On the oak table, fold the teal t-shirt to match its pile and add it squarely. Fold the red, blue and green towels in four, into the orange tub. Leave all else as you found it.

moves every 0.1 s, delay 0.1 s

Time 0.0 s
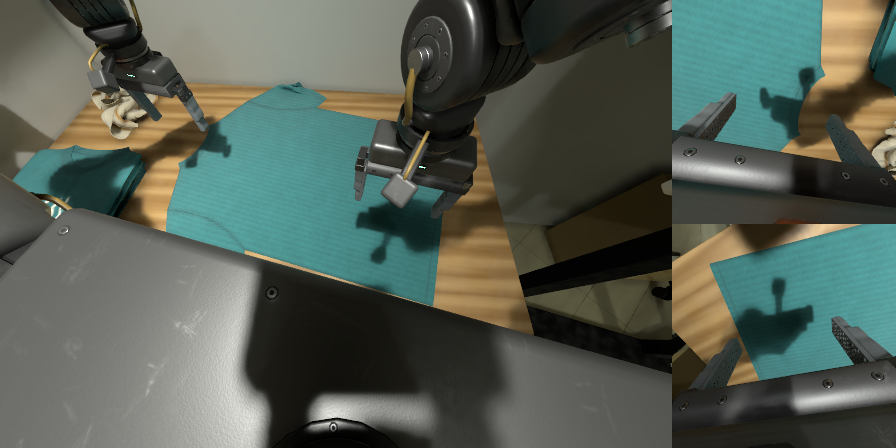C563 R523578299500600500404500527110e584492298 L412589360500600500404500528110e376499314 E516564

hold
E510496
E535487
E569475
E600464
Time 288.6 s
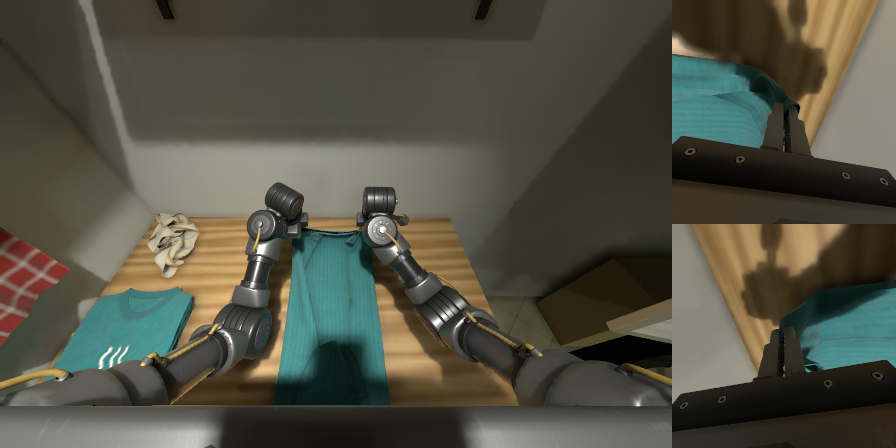C548 R526648373500595531500531405004e559628296 L468647373500595531500469595004e448631291 E500549

R500479500e500478500 L500479500e500478500
R500479500e500478499 L500479500e500478499
R500477500e500478499 L500478500e500477500
R500478500e499478499 L500478500e500478500
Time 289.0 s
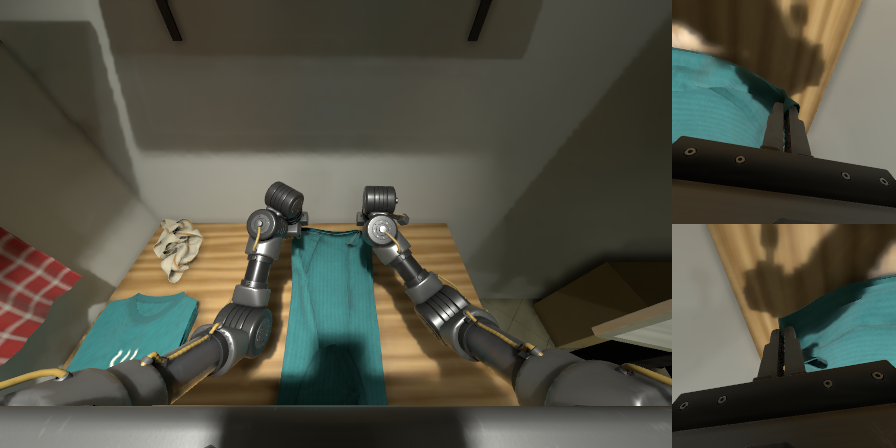C548 R526648373500595531500531405004e559627297 L468647373500595531500469595004e448631291 E500549

R500483500e499480498 L500483499e498479498
R500490500e499486497 L500490500e497486498
Le498494499
hold
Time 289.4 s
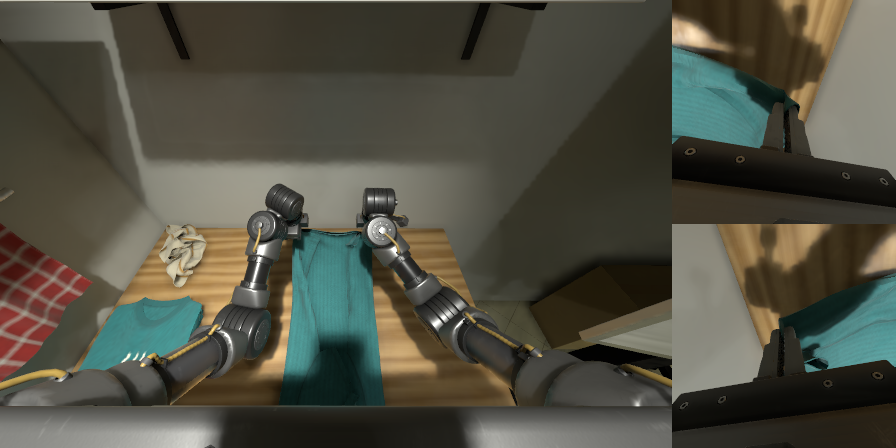C548 R526649373500595531500531405004e559627296 L467649373500595531500469595004e447631290 E500549

hold
hold
hold
hold
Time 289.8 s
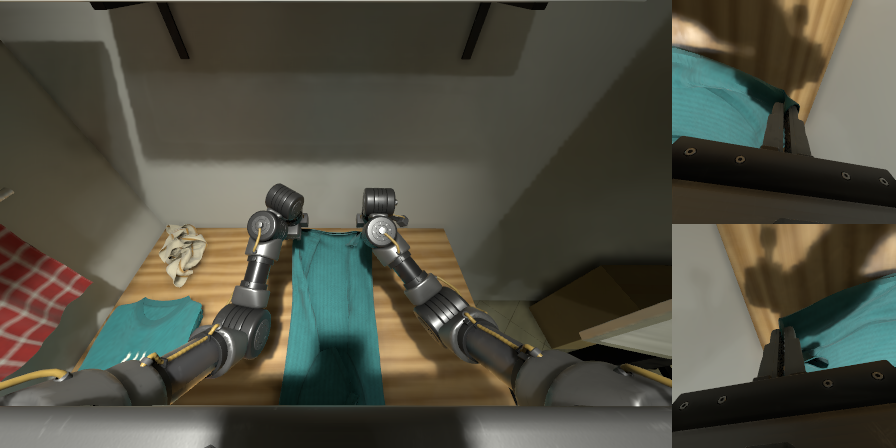C548 R526649373500595531500531405004e559627296 L467649373500595531500469595004e447630290 E500549

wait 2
R500500500
B499500500
B494500500
B485500500
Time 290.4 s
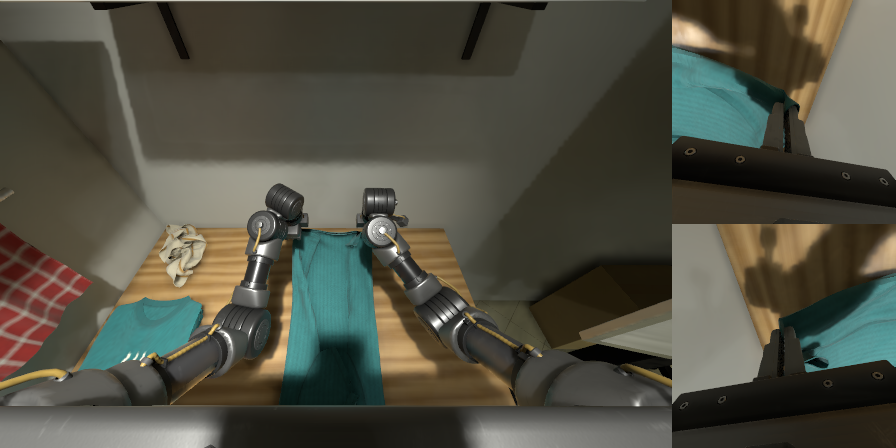C548 R526649373500595531500531405004e559627296 L467649373500595531500469595004e447630290 E500549

B475500500
B467500499
B460500499
L500499498 B452500499
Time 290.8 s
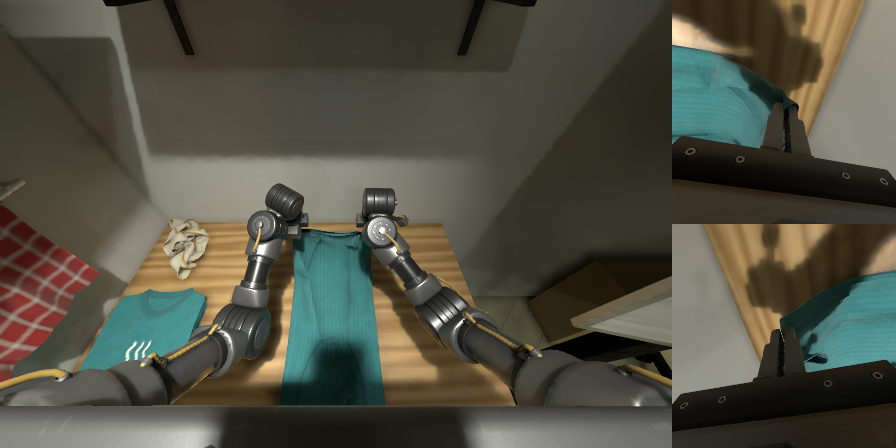C548 R526649373500595530500530405004e559627295 L468649373500595531500469595004e448630290 E500549

B447500499
B442500499
B436500499
B433500499
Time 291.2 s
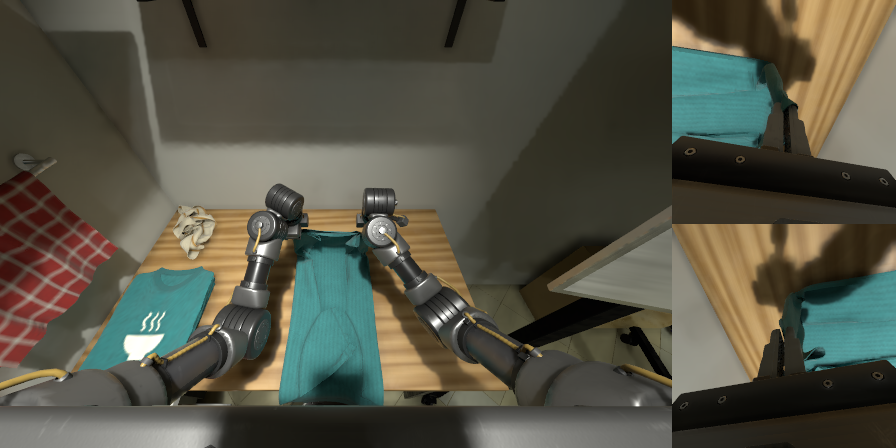C548 R526649373500595531500531405004e559627295 L467649373500595531500469595004e448630290 E500549

B432500499
B430500499
B431500499
B433500499
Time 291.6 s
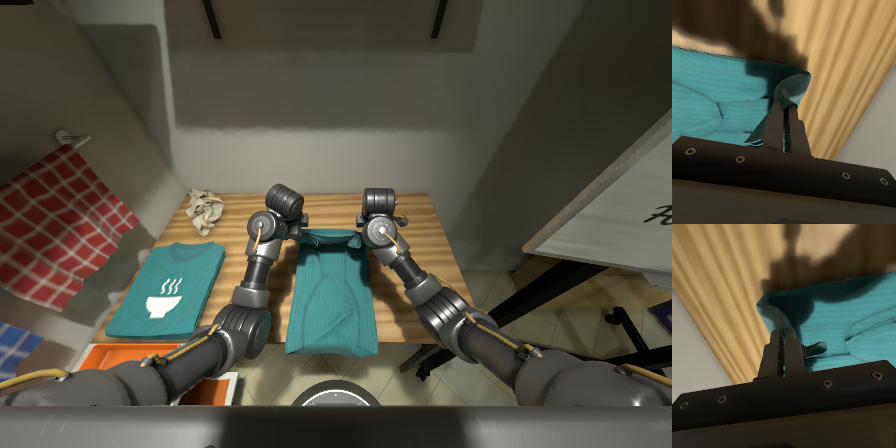C548 R526649373500595531500531405004e559627296 L467649373500595531500469595004e447630290 E500549

B434500499
B438500499
B444500500
B448500500
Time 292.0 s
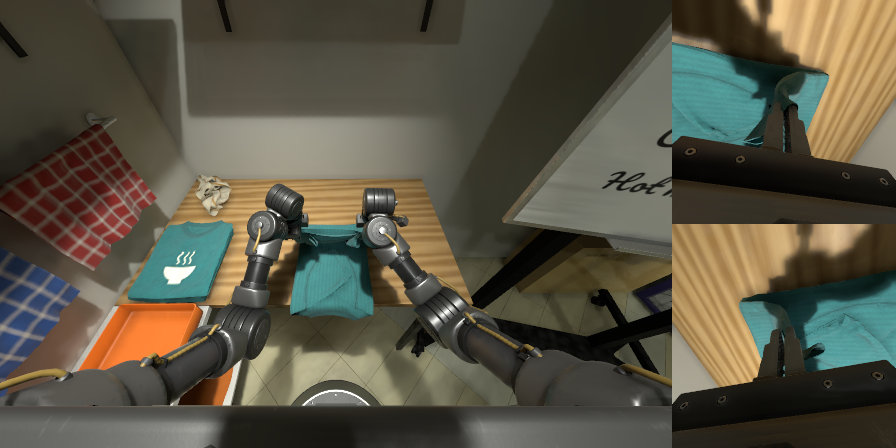C548 R526649373500595531500531405004e559627297 L467649373500595531500469595004e447630291 E500549

B456500499
B463500499
B471500500
B479500500
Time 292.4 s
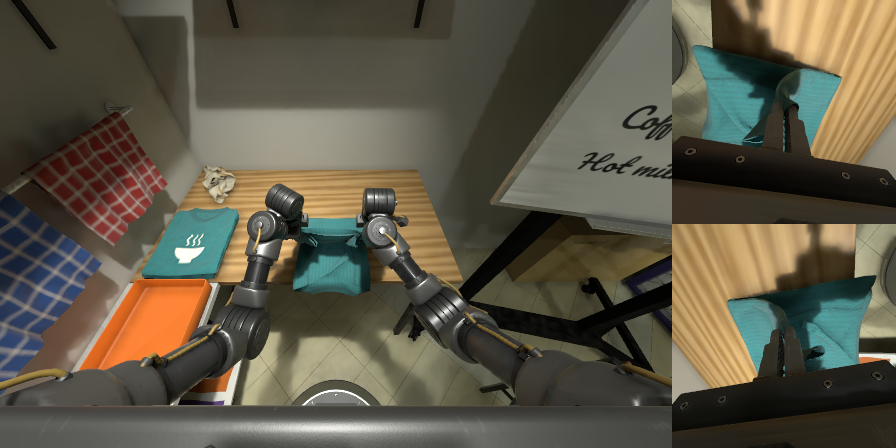C548 R526649373500595531500531405004e559627297 L467649373500595531500469595004e447630291 E500549

B488500500
hold
hold
B500500500
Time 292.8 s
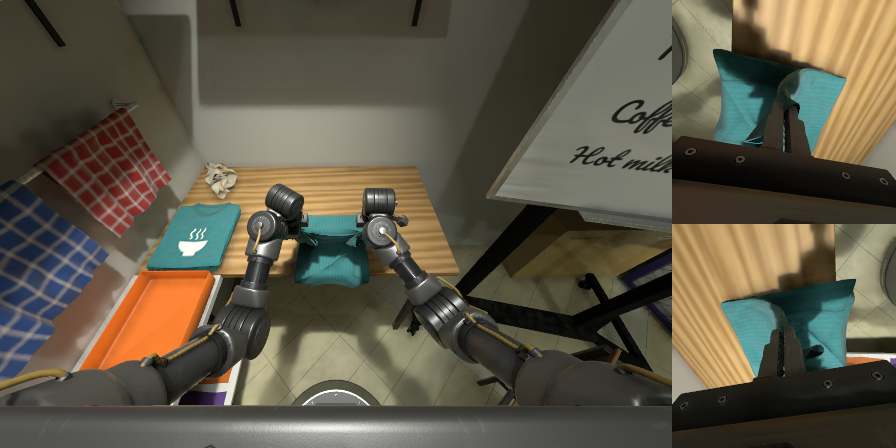C548 R526649373500595531500531405004e559627297 L467649373500595531500469595004e447630291 E500549

hold
hold
hold
hold
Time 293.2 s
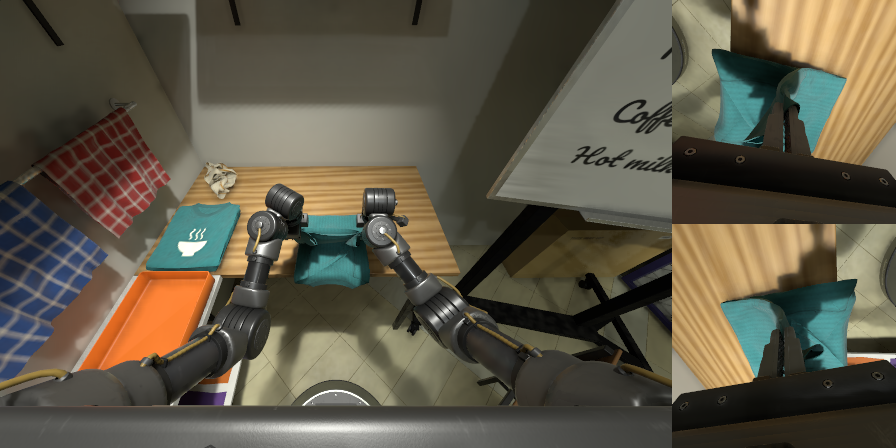C548 R526649373500595531500531405004e559627296 L467649373500595531500469595004e447630290 E500549

R499506498503500500500 L499506498502500500500
R498512495505500500500 L499513494505500500500
R498519490508500500500 L498520489509499500500
R497523488511500500500 L497523486511499500500
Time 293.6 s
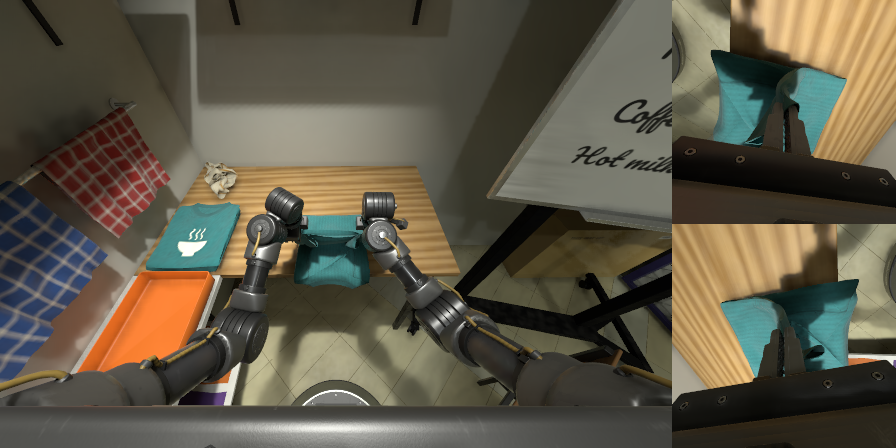C548 R525651372500594534500534406004e560629293 L467651372500594533500467594004e445632287 E500549

R497526488512499500500 L497526486511500500500
R497527489512499500500 L497527488511500500500
R497528489512500501500 L498529489511500500500
R498528489511500500500 L498528488511500500500
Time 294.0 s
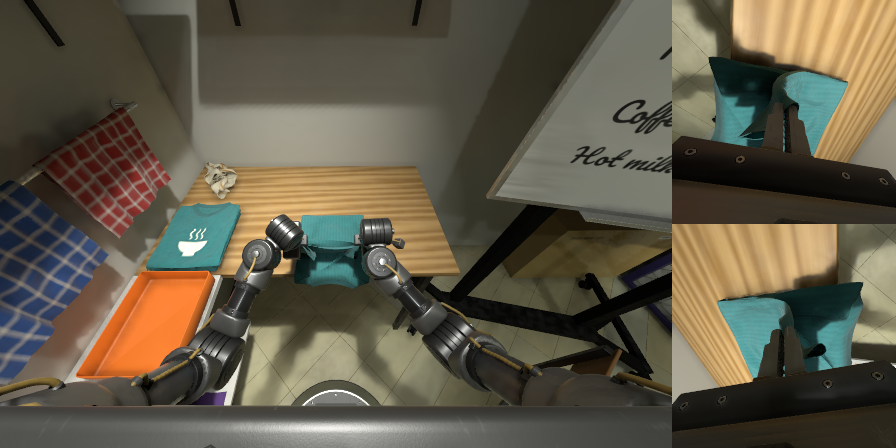C548 R524661368500588547501547412004e563636282 L466661367499588548500452588004e430638279 E500549

R498527488510500500500 L498528488510500499500
R498527488509499500500e500512469 L498528488509500499500
R499529488509500501500 L499529489508500499500
R500528490508500500500 L499528489507500500500
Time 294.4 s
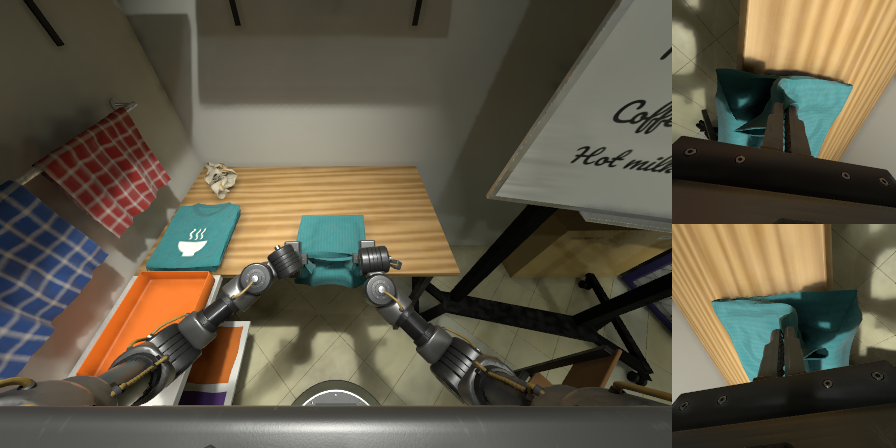C548 R523673363499581559501559419004e566641270 L466673362499580559499441580004e407633280 E500549

R501523492507500500500 L499523491506500500500
R501516494505500500500 L499516494504500500500
R501508496 L500508497
L500503499501500500500
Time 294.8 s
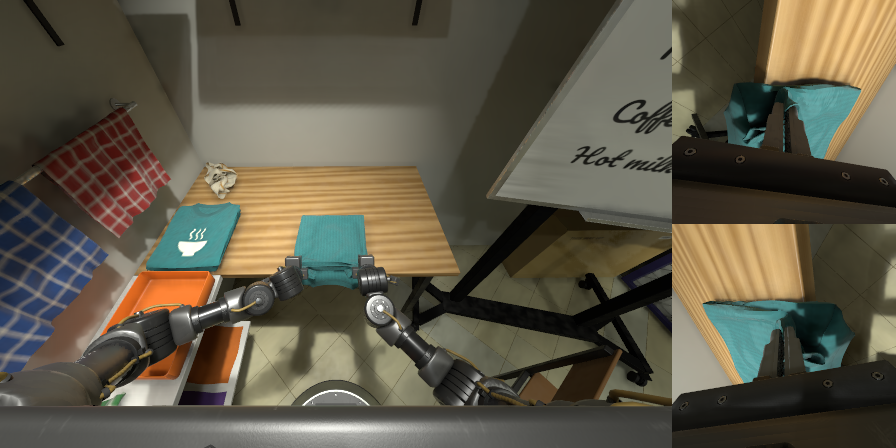C548 R523682360499575566501566425004e565644261 L465682359499575566499434575004e399627286 E500549

R500500500
hold
hold
hold
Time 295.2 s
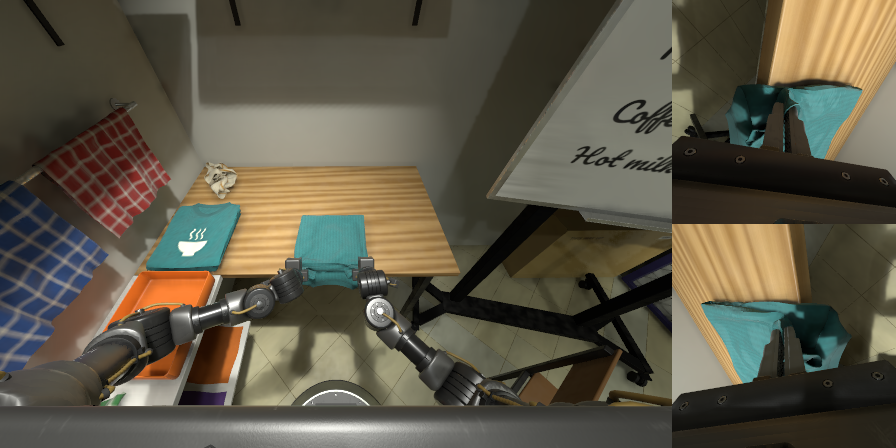C548 R523683359499575567501567425004e566644260 L465683359499574567499433574004e399626286 E500549

hold
R501500501
hold
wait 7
R500502498503500500500 L501502498503500500500
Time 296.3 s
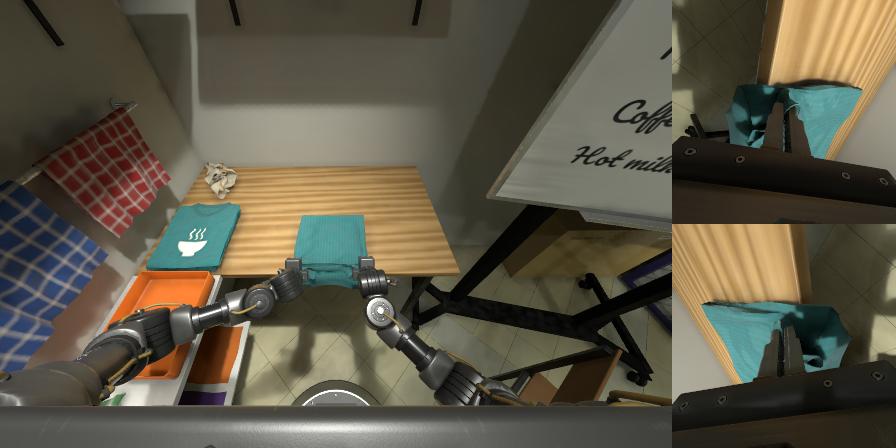C548 R524683359499575567501567425004e566644261 L465683359499575567499433575004e399626286 E500549

R500503497507500500500 L501504496506500500500
R500505495511500500500 L500506495510500500500
R500505495513500501500 L499506495513500500500
R500505494514500501500 L499504496514500501500
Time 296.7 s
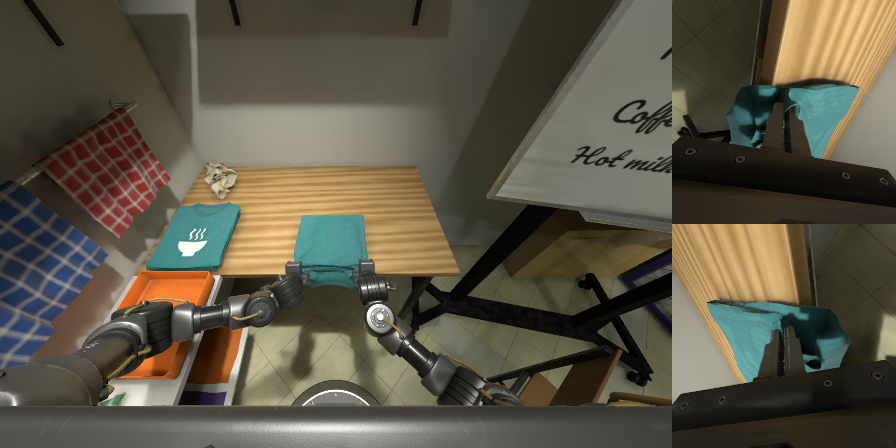C548 R524684359499569572501572431004e567645258 L466684357499569572499428569004e399624290 E500549

R500502496513500500510 L499502497513500501509
R500501496510500500500 L500500497510500501500
R501499497507500500518 L500499496507500500518
R500498489507500500500 L500498489507500500500
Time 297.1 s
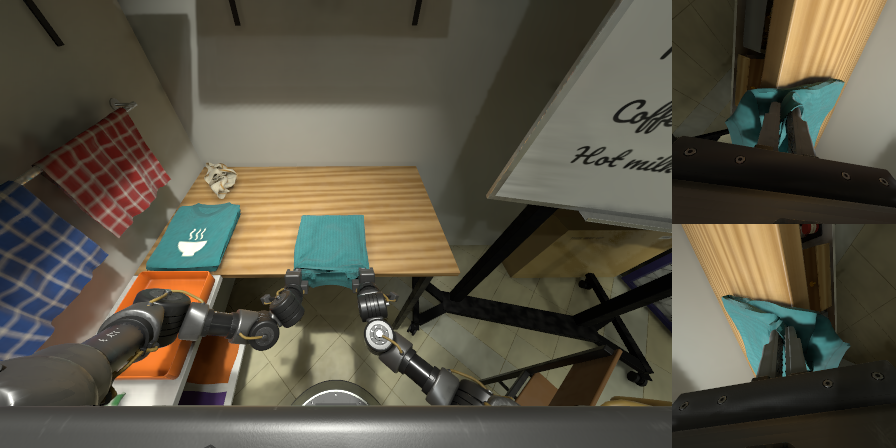C548 R524685357499556583500583444013e568646253 L465685356499556583500417556013e404622295 E500549

R500497480507499500515 L501498480507500500514e513515487
R500498473507498501500 L502498473507501500500e509519478
R500499472506497502517 L502499472507502499517e503519472
R500502474506495503500 L502502474506504498500e498517471
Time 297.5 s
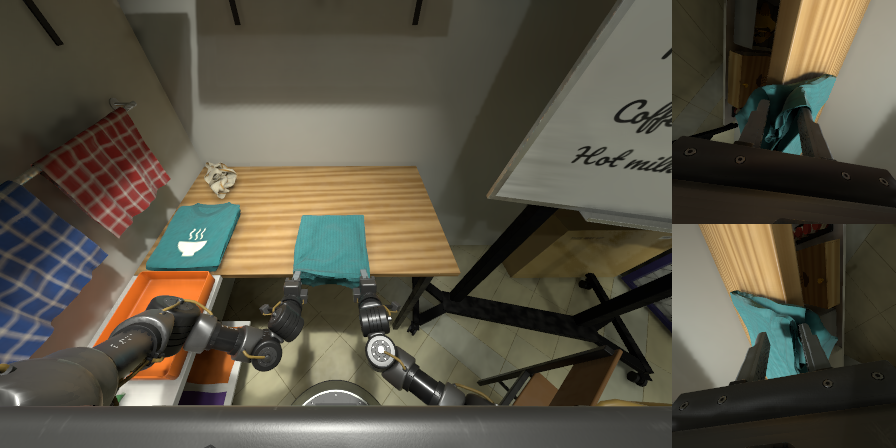C548 R524684350498548588501588452037e571646246 L465685349500548588500412548036e408627291 E500549

R500506477505494503509 L502506477505504498510e495515472
R500507484504495502500 L502507484504504498500e495511478
R500506490502497502500 L502506490503503499500e497507484
R500504496501498501500
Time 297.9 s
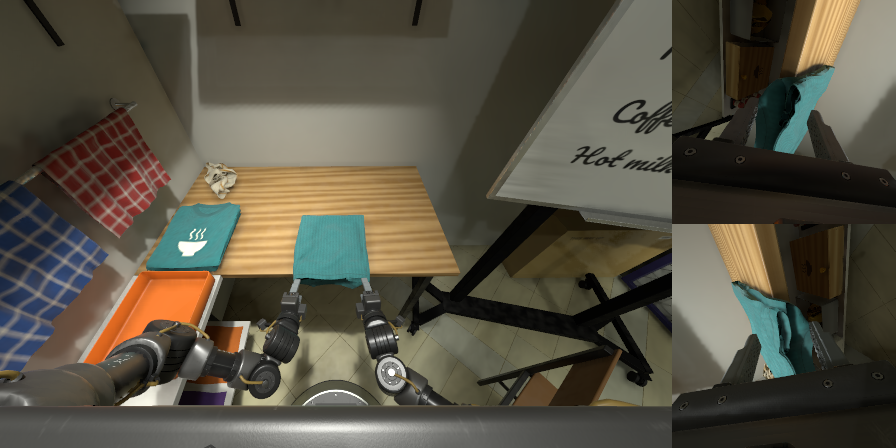C548 R524686341490542590501591458060e578646238 L466686340506542591500409542060e407633281 E500549

hold
hold
hold
hold
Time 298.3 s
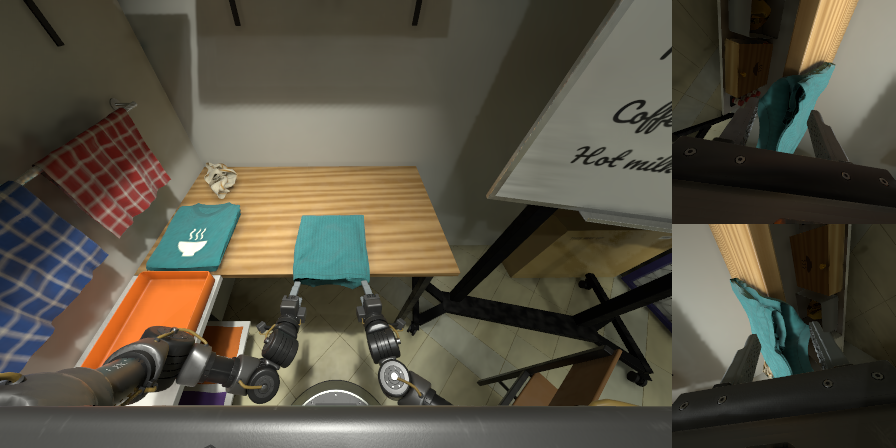C548 R524687340488541591501591459060e579646238 L466687339507541591500409541060e407634279 E500549

R500498501500500500491 L500499500499500499490
R499492503497499501500 L501493502496499499500e496499499
R499485505492498501474 L502485505493497499476e494499498
R498477509488496502500 L503477509488494499500e496500497
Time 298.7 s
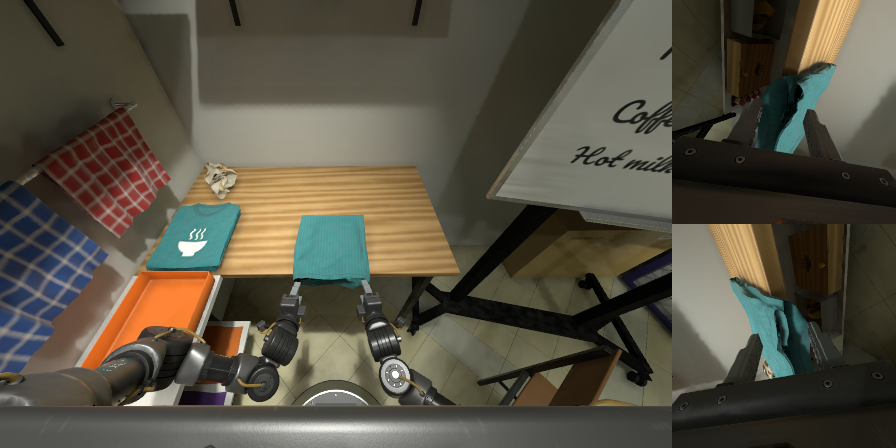C548 R523685341487543589500590456049e579645238 L467685340507544590499410544043e406633279 E500549

R497474513485495503478 L503473513485493498483e500501499
R496479516484495504500 L504478516484493498500e504501502
R496486519483495503494e509496529 L504487519484493497494e507500505
R496495523482496504500e500496530 L504496523484493496500e505500503
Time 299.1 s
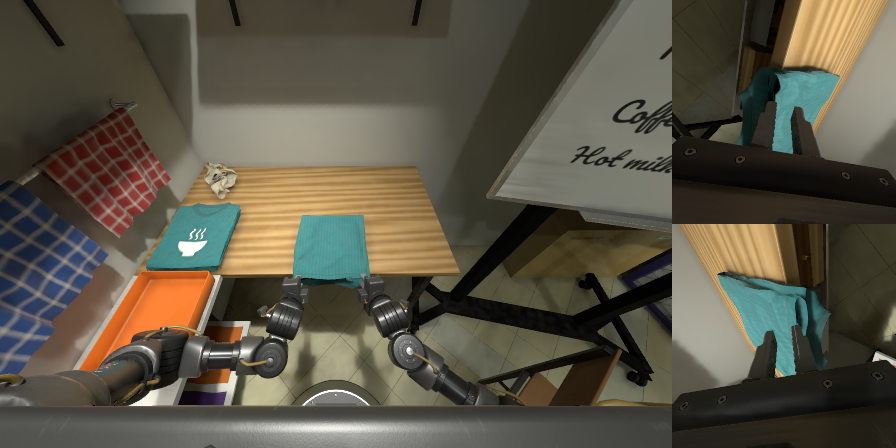C548 R522676346480559578500579439014e585644246 L468676345500561579492421561014e405634278 E500549

R497500527482498504496e487498530 L504500528484493495496
R497502531481499504500 L504502533485493494500e517511487
R497502533481499504497 L503502535485493494500
R497503534481499505500 L502503536485493494500
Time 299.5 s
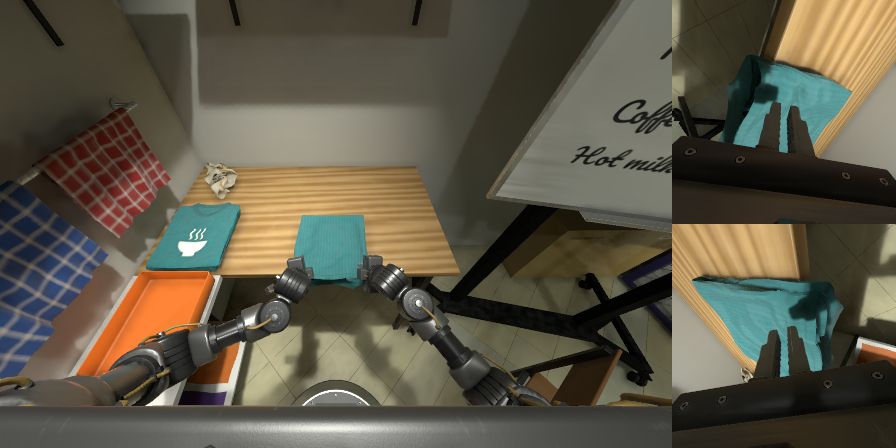C548 R521676357474575561498562422005e580643258 L470676357497577564481437575010e410635277 E500549

R496503534481499505495 L502505536485493494490
R496503531481499505500 L504506533485493494500
R496502527483498504500 L504506529485493494500
R496507520489498503500 L504509521488495496500
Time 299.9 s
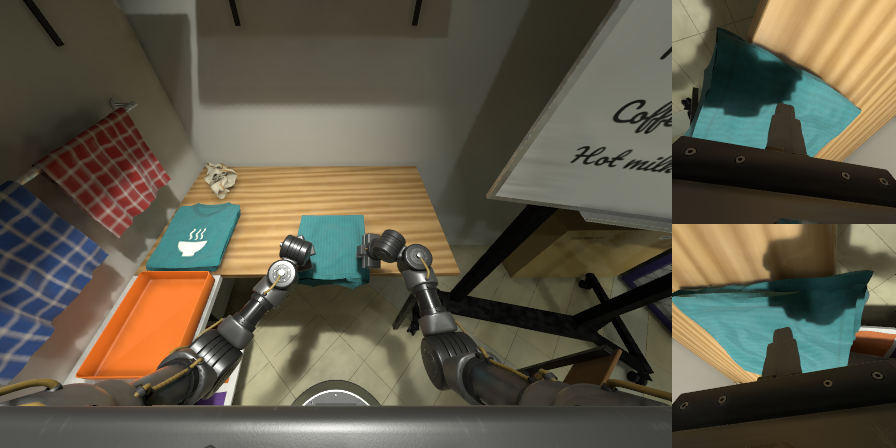C548 R520677370468586540495540409000e560638277 L471678370499589546468456584000e431639277 E500549

R498513514495499501500 L503513514492496498500
R500519509 L502516508495497499500
R500519507 L502516506497498499500
R501517505 L501515504498499499500
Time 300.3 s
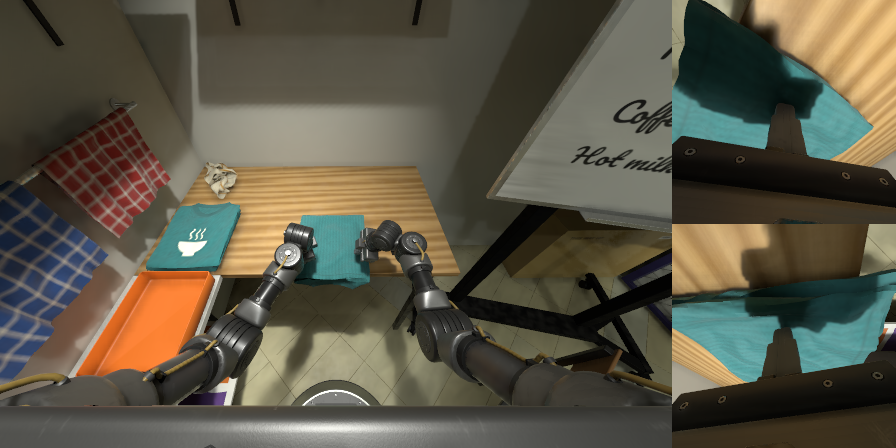C548 R519683376466588533496533406000e558632288 L472684376499593536462467587000e442635284 E500549

R501512503 L500510503
R501506502 L499505502
L500502500
hold
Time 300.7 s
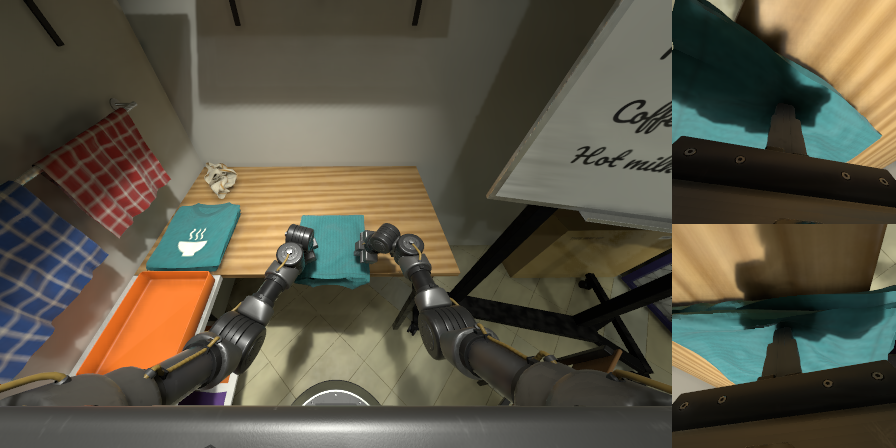C548 R519687377466588533496533406000e560632289 L472687377500594534462468587000e444634286 E500549

hold
L500501501499500500500
hold
hold
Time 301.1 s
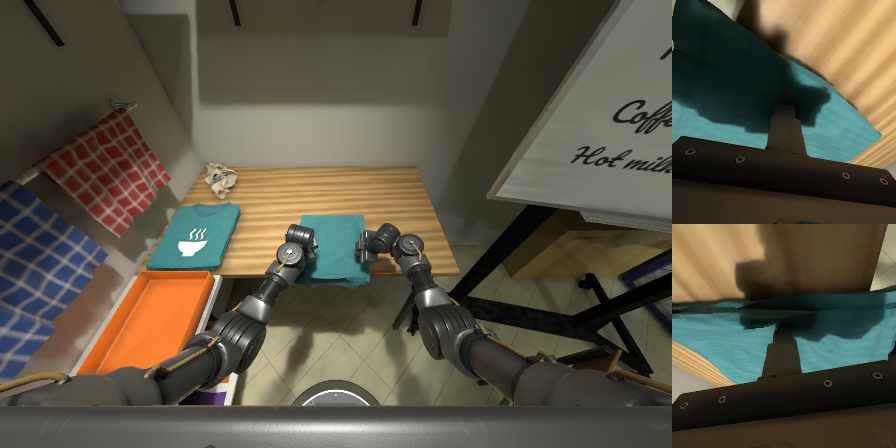C548 R519687377466588533496534406000e560632289 L472687377500594534462469587000e445634286 E500549

hold
R500502500 L500502501
R499503500 L499504501
R497503500 L497503501
R494503501 L494503500
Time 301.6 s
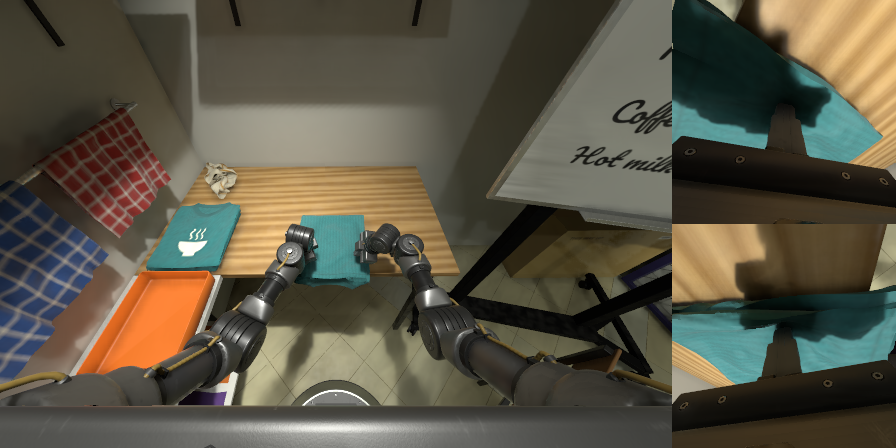C548 R519687378466588533496534406000e560632290 L472687378500594534462469587000e445633287 E500549

R488503501 L488503501
R483503500 L482503501
R476503499 L476503500
R472503499 L472503499
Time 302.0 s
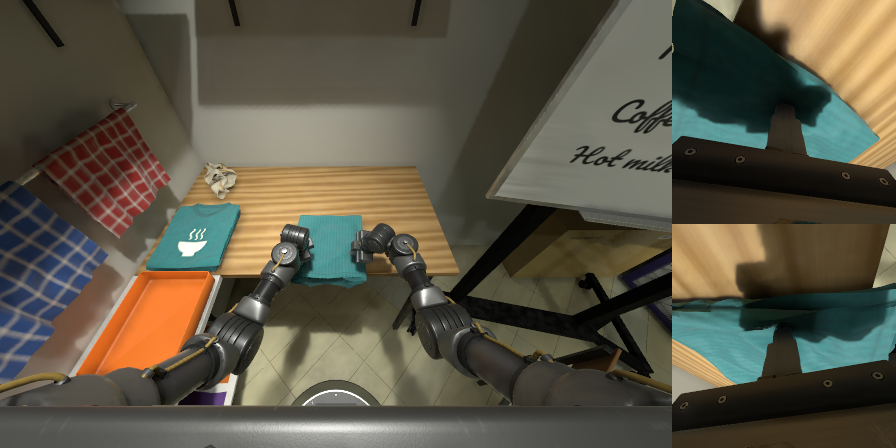C548 R514687378466588533495534406000e558631290 L467687378500594534462469587000e443634286 E500549

R468503499 L468503500
R465503499 L464503500
R463503499 L462503500
R462502499 L462503499
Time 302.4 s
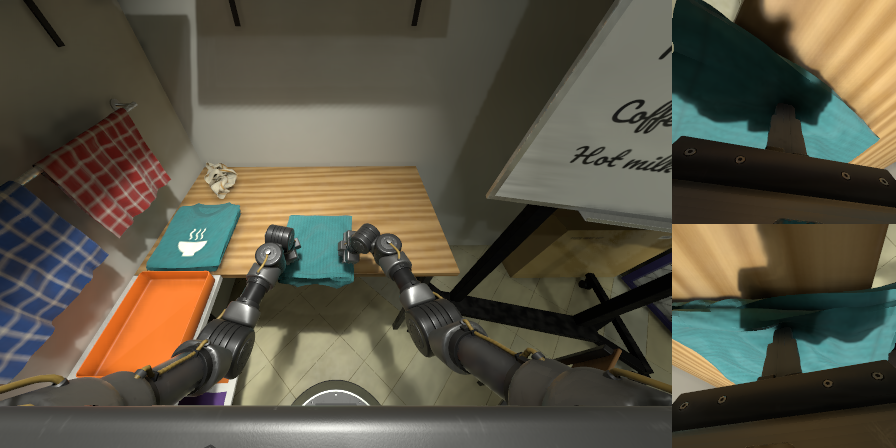C548 R502687378466588533495534406000e553630292 L455687378500594534462469587000e438636283 E500549

R462503499 L462503500
R464503499 L463503500
R467503499 L466503499
R469503499 L469503499
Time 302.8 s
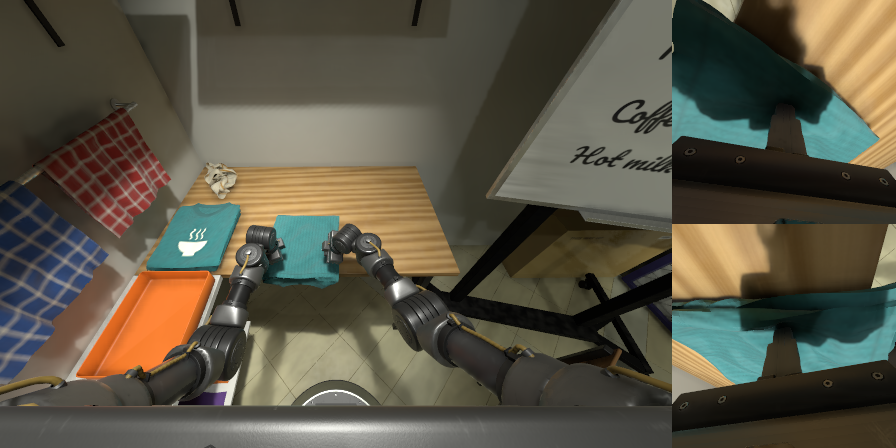C548 R488687378466588533495534406000e545626294 L441687378500594534462469587000e434637282 E500549

R474502499 L473503500
R478503499 L478503500
R484503500 L484503500
R489502500e495494505 L489503500
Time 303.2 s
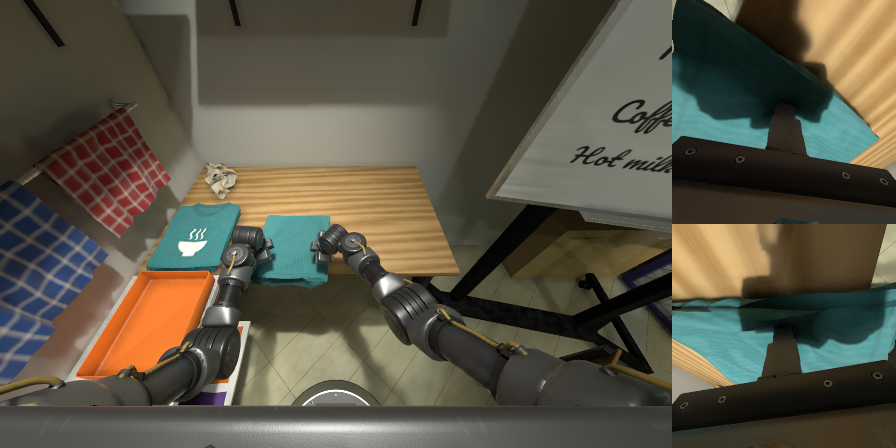C548 R478687378466588533496534406000e539623297 L431687377500594534462469587000e431637281 E500549

Re499496504 L494503500
hold
hold
hold
hold
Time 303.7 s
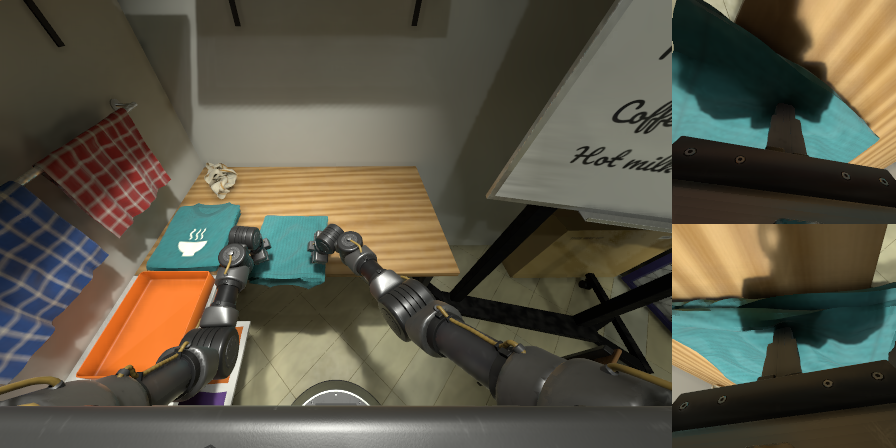C548 R477687378466588533496534406000e538621298 L430688377500594534462469587000e430637281 E500549

R499501500 L498500500
R499494500e500491500 L498494500e502492499
R499485500e500483500 L499485500e502483499
R499477499e500477500 L500477500e501477500
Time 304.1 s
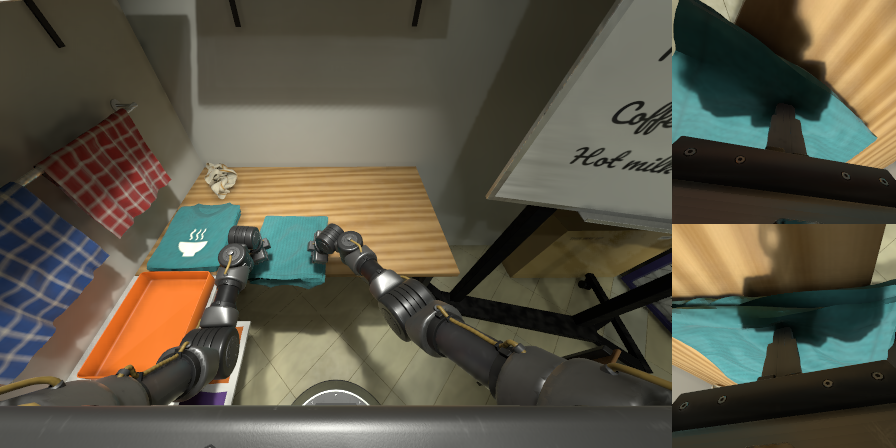C548 R477687377466588533496533406000e538622298 L429688377500594534462469587000e431638281 E500549

R500477498e500477499 L500476499e499477500
R501481499e500478500 L500480499e499479500
R501489500e500486500 L500489500e500487500
hold
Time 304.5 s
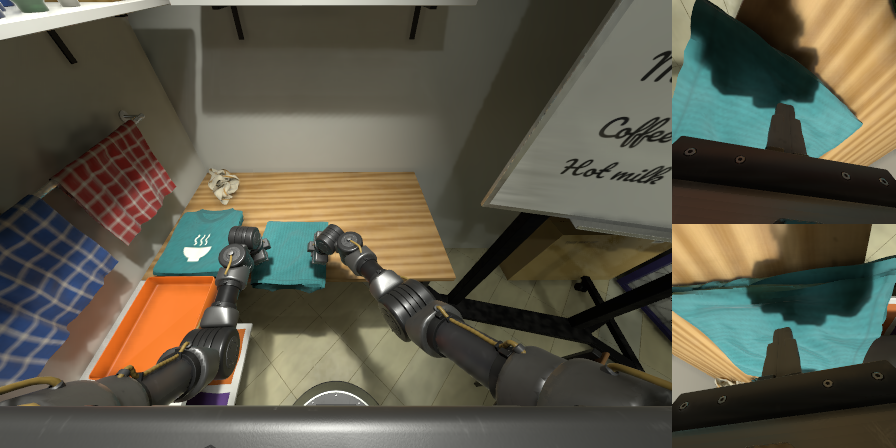C548 R477687377466588533496534406000e538622298 L429688377500594534462469587000e431638281 E500549

hold
hold
hold
hold
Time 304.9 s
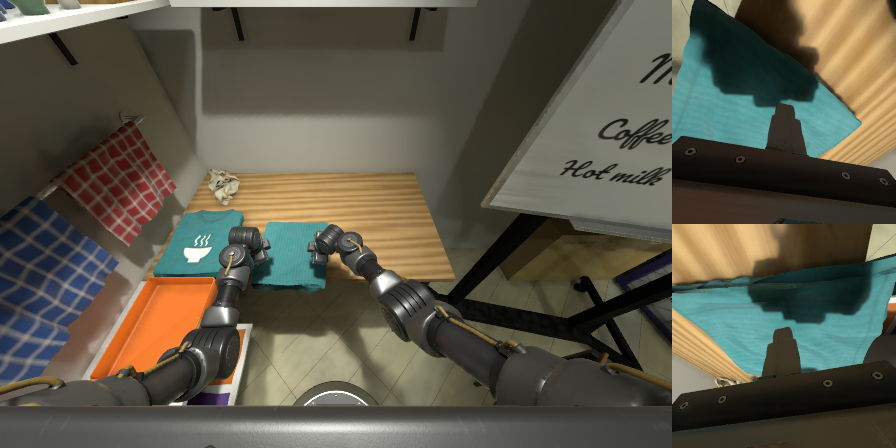C548 R477688377466588533496533406000e538621298 L429688377500594534462469587000e431637281 E500549

hold
R500499498501500501510 L500499498501496499510
R501498495502499501500 L501497495502492497500
R502496492504498502500 L501495492503488494500
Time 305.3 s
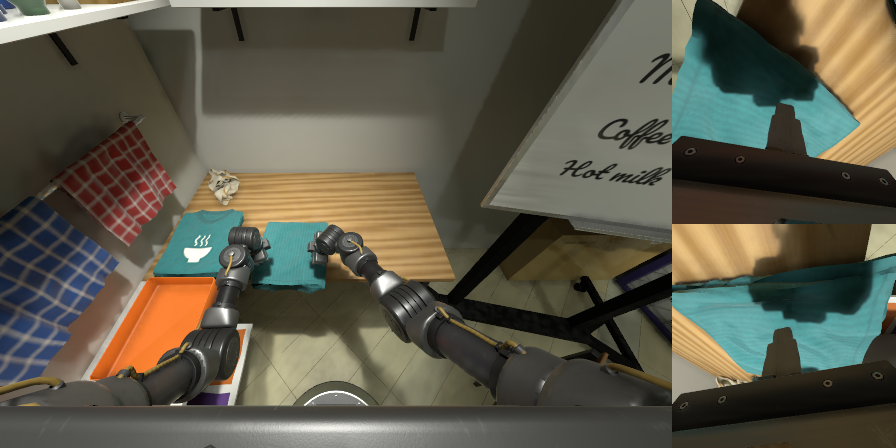C548 R477687377466588534495534406000e538621297 L429688376500594534459469585002e431637280 E500549

R503494490505498502514 L501493490503485493505
R503495489505498502500 L501493489503483492500
R502495490505498502506 L501493489504483492506
R501496491506498503500 L500494490504483493500
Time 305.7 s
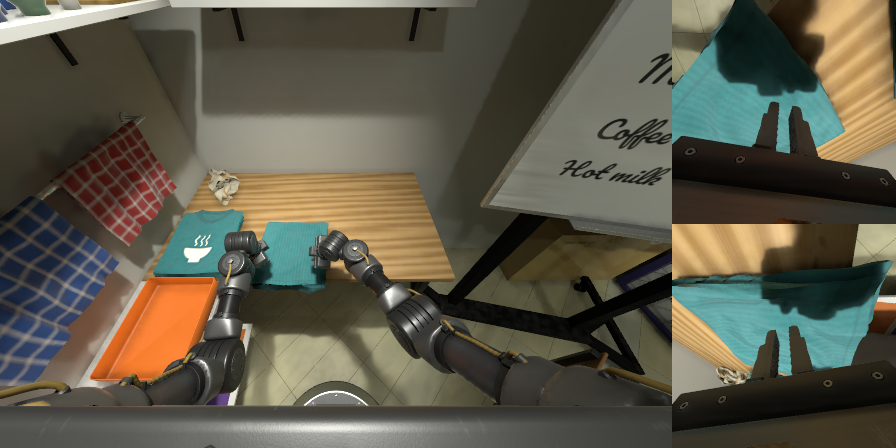C548 R478685373463585538497540408020e543627292 L430685373502592539439470573020e435640275 E500549

R502497490506498503506 L501495490503483493505
R503497490506497502500 L501495490503483493500
R503496490505497502505 L501496490504483492506
R503497491505498503500 L501496490504484492500
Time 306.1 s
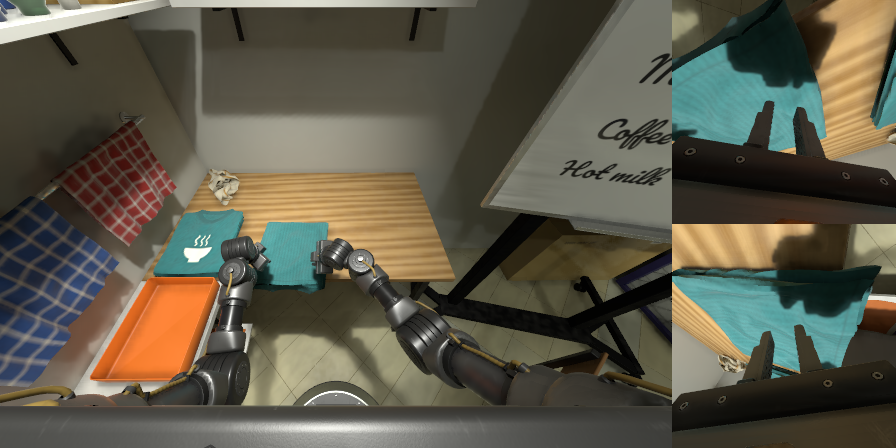C548 R479684369459580544499547412031e548633285 L430683369501590543420475555031e438642269 E500549

R503498490505498503506 L501497490503484492506
R503499491506497502500 L501497491503483493500
R502498491506497502505 L502498491504483493505
R503499492505498502500 L502499491504484492500
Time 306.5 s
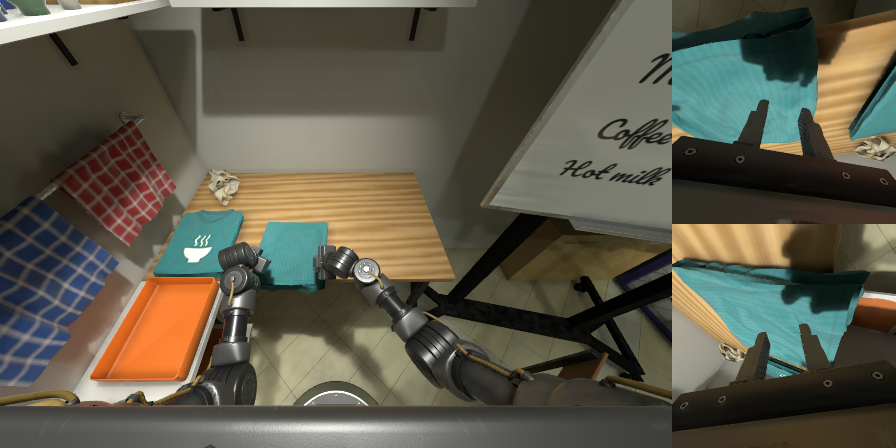C548 R480683365455575548500554416042e553636280 L430682365500588548407482533042e443643263 E500549

R502499491504498502500 L501499492505485492500
R502499495503499501500 L501499495503491495500e503502489
Le487503492
L499501500500500500500e479504494
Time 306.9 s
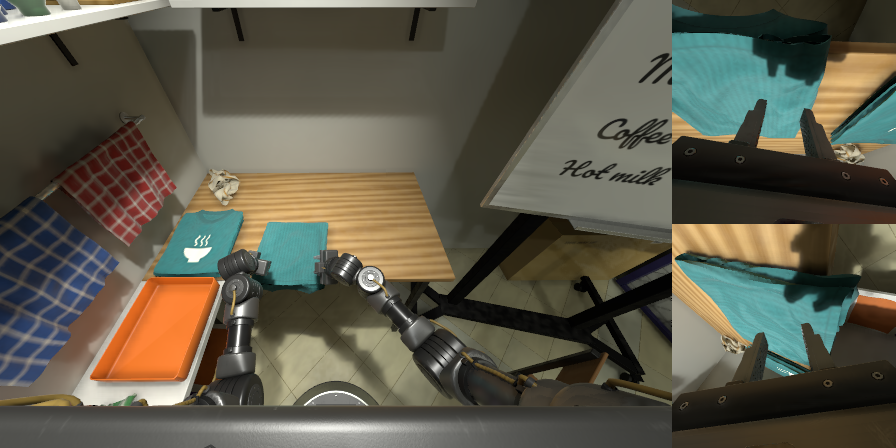C548 R480682363452571551501558419042e556638276 L431681362500585552402489517042e447644259 E500549

R499501499500500500504 L499501500501499499504e481503495
R501501496502500501500 L500500497503495496500e493503489
R503500493503499502504 L503499493506491493508
R505500491504498502500 L504500490508488491500
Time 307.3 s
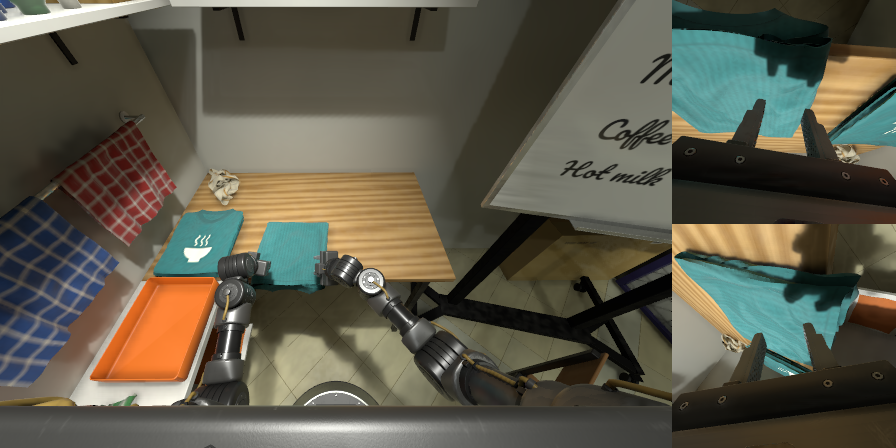C548 R481683361452571552501559420050e558639275 L431682361500584554401492512050e441645255 E500549

R505499491504498502500 L503500491509487491500
R503501493503499501500 L501500494506490494500e506501484
Le483503489
L498500500e469503494
